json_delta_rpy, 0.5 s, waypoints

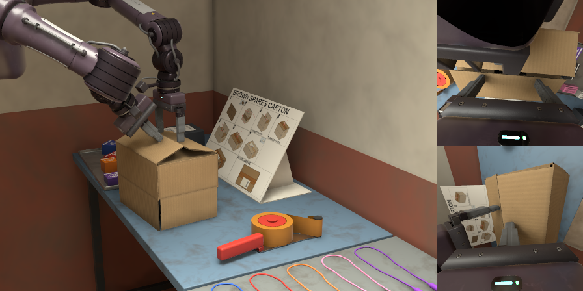R 465 35 1052, 64 20 -74, -71 -22 -67, 0. L 507 73 1049, 0 0 -100, -30 95 0, 110. Base. Camera 204 -1516 1511, 26 92 -30, 96 -27 -1

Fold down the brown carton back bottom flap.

{"right": {"position": {"x": -42.6, "y": -14.5, "z": 55.7}, "rotation": {"roll": -0.3, "pitch": 0.0, "yaw": 0.0}}, "left": {"position": {"x": 30.7, "y": 10.3, "z": 61.3}, "rotation": {"roll": -0.2, "pitch": -0.6, "yaw": 0.4}}, "base": {"forward": -0.2, "left": -0.1, "turn_left": 0.0}}
